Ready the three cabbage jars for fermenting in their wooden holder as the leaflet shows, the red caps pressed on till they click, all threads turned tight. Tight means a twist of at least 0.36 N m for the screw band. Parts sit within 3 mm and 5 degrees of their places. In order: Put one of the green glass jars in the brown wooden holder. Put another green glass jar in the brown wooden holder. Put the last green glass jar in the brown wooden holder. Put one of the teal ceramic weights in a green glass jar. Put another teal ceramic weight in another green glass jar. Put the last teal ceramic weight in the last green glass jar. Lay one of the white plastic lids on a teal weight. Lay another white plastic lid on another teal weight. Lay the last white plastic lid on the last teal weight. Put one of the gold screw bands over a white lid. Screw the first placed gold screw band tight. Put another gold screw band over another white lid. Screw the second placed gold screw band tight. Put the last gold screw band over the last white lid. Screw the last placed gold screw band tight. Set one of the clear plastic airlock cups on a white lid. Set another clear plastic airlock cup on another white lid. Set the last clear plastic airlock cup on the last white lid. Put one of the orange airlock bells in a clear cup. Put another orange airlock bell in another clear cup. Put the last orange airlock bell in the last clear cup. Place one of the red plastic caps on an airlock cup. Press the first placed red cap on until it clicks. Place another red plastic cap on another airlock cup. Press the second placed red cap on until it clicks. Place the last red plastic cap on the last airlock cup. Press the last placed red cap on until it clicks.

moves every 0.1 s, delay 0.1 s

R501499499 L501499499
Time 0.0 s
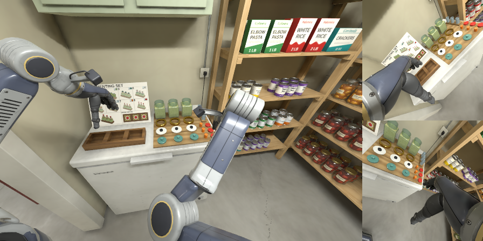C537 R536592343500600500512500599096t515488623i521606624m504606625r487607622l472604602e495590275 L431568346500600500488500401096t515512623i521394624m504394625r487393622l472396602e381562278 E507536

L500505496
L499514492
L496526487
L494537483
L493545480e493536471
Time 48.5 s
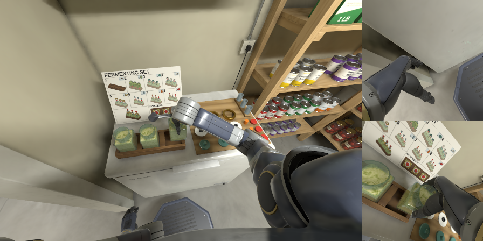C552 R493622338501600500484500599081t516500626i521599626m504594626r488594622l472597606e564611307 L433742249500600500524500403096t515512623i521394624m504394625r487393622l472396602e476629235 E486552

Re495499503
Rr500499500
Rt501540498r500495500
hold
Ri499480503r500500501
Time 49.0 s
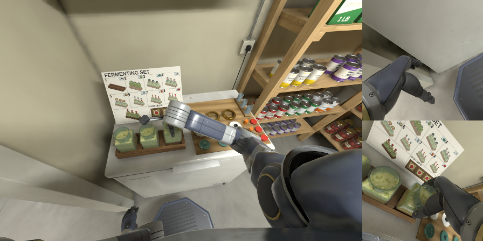C552 R488623336500600500484500599082t515500626i521600626m504595626r488595622l472597606e560610308 L433742249500600500524500403096t515512623i521394624m504394625r487393622l472396602e476629235 E486552

Rr500502500
Rr500499500
Rm500492500r500495500
hold
Rt503541498r500501500
hold
R501496499500500501500
R502496501496500503500r500497500
R503496503492500505500
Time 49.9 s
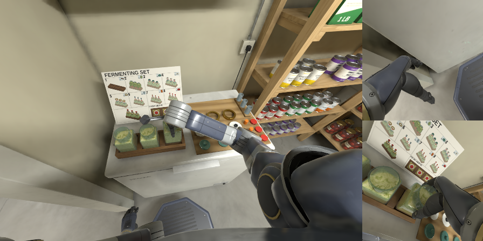C552 R488622336499600499484501599082t515500626i522599626m504594626r487596622l472597606e560611308 L433742249500600500524500403096t515512623i521394624m504394625r487393622l472396602e476629235 E486552

R503499504493500505500
R503503504495500504500r500502500
R504502504
R504500503500500500500r500500501
R501502499504500497500r500496500
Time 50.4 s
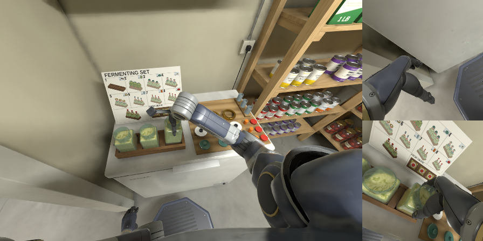C552 R490624338493599489484510598082t515500626i522599626m504594626r487596622l472597606e563613305 L433742249500600500524500403096t515512623i521394624m504394625r487393622l472396602e476629235 E486552

R496507493507500495500
R494510491508500495500e498502499
R495511492507500496500r500502500e499503498
R497510494e500504497
R499508497e501503497
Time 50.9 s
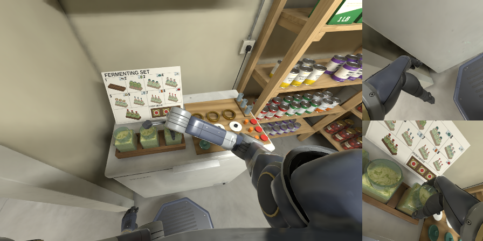C552 R488631336500600500484500599082t516500626i522599626m504594626r487596622l472597606e563614304 L433742249500600500524500403096t515512623i521394624m504394625r487393622l472396602e476629235 E486552

R500503499r500496500e501501498
hold
Ri498480503r500499500
Rr500503500
R501501499t502531501i499485503m500494500r500502500
Rt501510501i500495501m500498500r500499500
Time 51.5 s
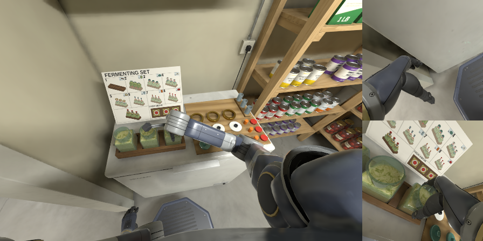C552 R488633336501600500484500599082t516500626i521599626m504594626r487596622l472597606e563615303 L433742249500600500524500403096t515512623i521394624m504394625r487393622l472396602e476629235 E486552

R501499499t500499500i501501500m500501500
R501493499t500501500
R502485498
R501474498m500499500
R500469498i500498500e491485518
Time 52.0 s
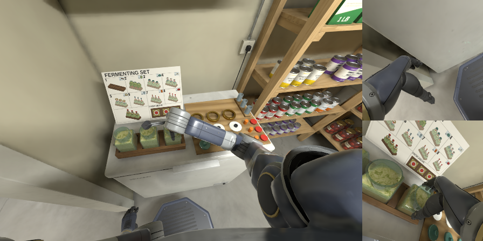C552 R488628336500600500484500599084t516498626i522600626m504595626r487595622l472597606e562614304 L433742249500600500524500403096t515512623i521394624m504394625r487393622l472396602e476629235 E486552

R500473499t499498500i499499500m500504500r500506500l500501499e493486516
R500482499t499496499m500505499l500502499e494491510
R500491499t499496499m500505499l500503499e497495504
Rt500497499i500505498e499498501
R500499499
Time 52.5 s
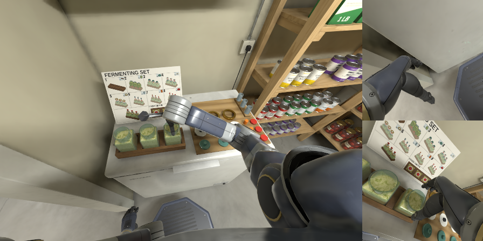C552 R488618336500600500484500599087t515495625i521595627m504600626r487600622l472600605e559609311 L433742249500600500524500403096t515512623i521394624m504394625r487393622l472396602e476629235 E486552

Rt500498500
hold
Ri499505498m500494500r500499500
Rt500498500i497507498m500472493r500481499l501492503
Rt500496499i496509497m501450472r501452483l504465503
Rt500495499i496508497m502455457r502445458l507443483
